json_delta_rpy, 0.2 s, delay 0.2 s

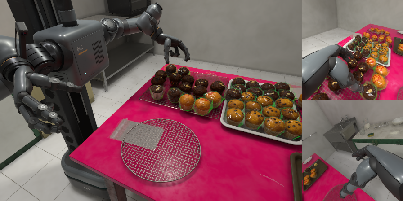R 371 -416 274, 82 29 -49, 28 -95 -10, 96, tips 17 -13 122, 29 106 124, 6 107 125, -13 40 67. L 505 115 186, 41 -51 -76, -76 -65 3, 85, tips 17 4 124, 28 -97 125, 6 -97 125, -13 -40 67. Camera 669 -652 509, -30 76 -58, 94 34 -3

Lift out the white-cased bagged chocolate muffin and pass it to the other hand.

{"right": {"position": {"x": 0.2, "y": 0.1, "z": 0.0}}, "left": {"position": {"x": -22.3, "y": -20.7, "z": -15.1}, "rotation": {"roll": 5.0, "pitch": 5.8, "yaw": 0.9}}}
